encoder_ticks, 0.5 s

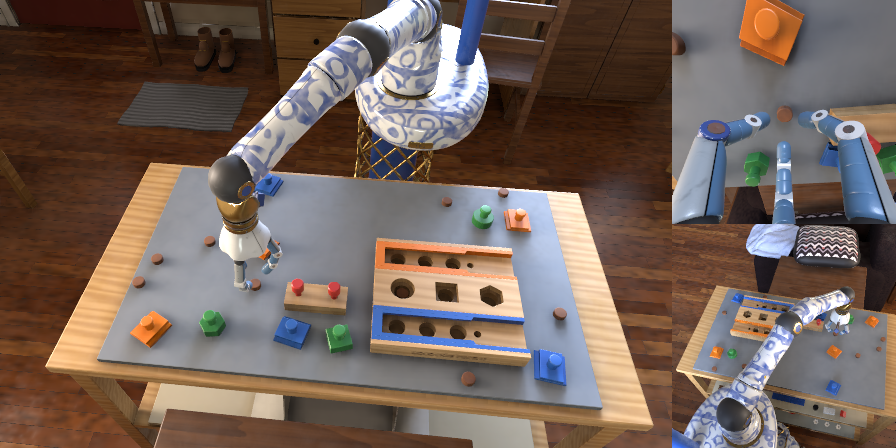R joints 17 70 -29 47 29 68 -94, 622 -295 64, 0 -1 -100, 57 82 -1, 38, tips 0 -27 146, 23 14 146, -24 13 146. Torso joints 538. Base. Camera 1152 -82 843, -65 -6 -76, -10 100 1
2236,2843,1715,2585,2380,2826,978,38,0,-27,146,23,14,146,-24,13,146,538,0,0,2048

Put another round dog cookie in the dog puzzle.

2235,2845,1716,2589,2380,2817,977,37,0,-27,146,23,13,146,-23,13,146,538,0,0,2048
